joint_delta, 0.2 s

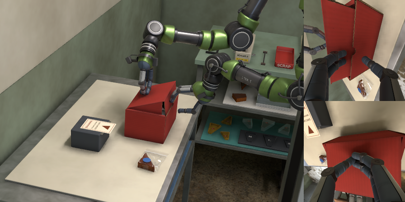R joints -9 15 83 51 -78 114, 570 -25 1017, -1 25 -97, -27 -93 -24, 0, tips 0 -6 144, 12 3 146, -12 1 145. L joints -38 -15 110 -6 -84 25, 437 16 989, 77 -17 -61, -60 14 -79, 36, tips 0 27 145, 12 -27 147, -12 -27 147. Torso joints 820. Base. Camera 505 1720 1849, 2 -89 -45, -100 -5 6

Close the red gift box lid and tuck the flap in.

R490483550494481527500t500501499i500499500m500502501 L517444566520484483491t500496501i500505500m500505500 B500500500
